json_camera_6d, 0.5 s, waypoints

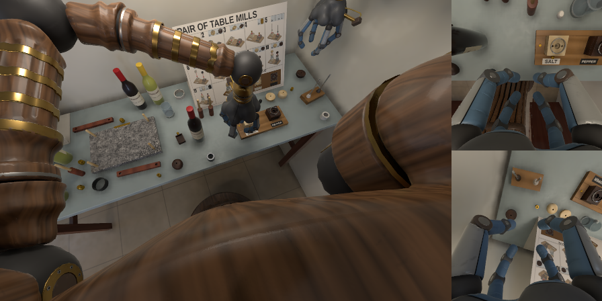R 399 -482 763, 0 38 92, -100 -6 3, 70, tips 0 -45 179, 45 0 179, 0 45 178, -44 0 179. L 52 -99 686, 0 38 93, 42 -84 34, 45, tips 0 32 179, 33 0 179, 0 -33 179, -34 0 179. Base. Camera 1618, 0 -38 -92
{"right": {"position": [0.399, -0.482, 0.763], "rotation": [-0.064, 0.922, -0.381, -0.998, -0.059, 0.026], "gripper": 0.070, "thumb": [0.000, -0.045, 0.179], "index": [0.045, 0.000, 0.179], "middle": [0.000, 0.045, 0.178], "ring": [-0.044, 0.000, 0.179]}, "left": {"position": [0.052, -0.099, 0.686], "rotation": [-0.907, -0.390, 0.161, 0.422, -0.840, 0.343], "gripper": 0.045, "thumb": [0.000, 0.032, 0.179], "index": [0.033, 0.000, 0.179], "middle": [0.000, -0.033, 0.179], "ring": [-0.034, 0.000, 0.179]}, "base": [0.000, 0.000, 0.000]}

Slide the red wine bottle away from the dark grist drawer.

{"right": {"position": [0.399, -0.483, 0.762], "rotation": [-0.064, 0.923, -0.380, -0.998, -0.059, 0.026], "gripper": 0.070, "thumb": [0.000, -0.044, 0.179], "index": [0.045, 0.000, 0.178], "middle": [0.000, 0.045, 0.178], "ring": [-0.044, 0.000, 0.179]}, "left": {"position": [-0.100, -0.172, 0.592], "rotation": [-0.914, -0.375, 0.154, 0.405, -0.844, 0.352], "gripper": 0.044, "thumb": [0.000, 0.032, 0.179], "index": [0.032, 0.000, 0.179], "middle": [0.000, -0.032, 0.179], "ring": [-0.032, 0.000, 0.179]}, "base": [0.000, 0.000, 0.000]}
